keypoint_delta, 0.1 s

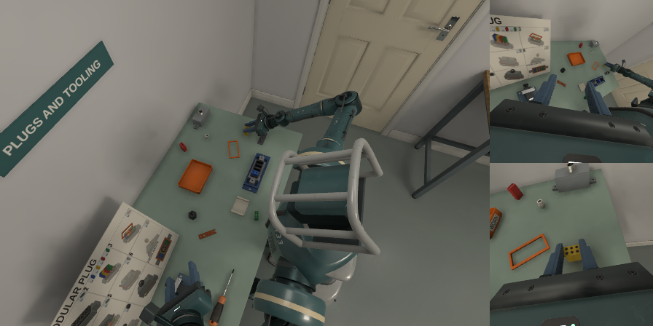R 25 1049 825, -78 59 19, 24 0 97, 29. L -142 679 83, -27 58 77, 80 -31 52, 55. Base. Camera 1096, 1 86 51, 100 -2 0

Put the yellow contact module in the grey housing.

R500493499507501526493501470 L500500500 B500500500
